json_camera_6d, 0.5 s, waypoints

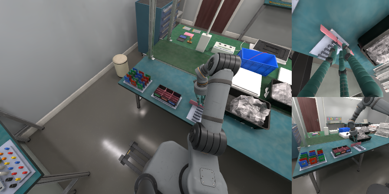R 436 49 853, 32 68 66, 56 -70 45, 19. Base. Camera 1584, 0 -54 -84
{"arm": {"position": [0.436, 0.049, 0.853], "rotation": [-0.768, -0.230, 0.598, 0.558, -0.699, 0.448], "gripper": 0.019}, "base": [0.000, 0.000, 0.000]}

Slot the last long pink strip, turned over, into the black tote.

{"arm": {"position": [0.447, 0.055, 0.854], "rotation": [-0.756, -0.196, 0.625, 0.551, -0.707, 0.444], "gripper": 0.019}, "base": [0.000, 0.000, 0.000]}
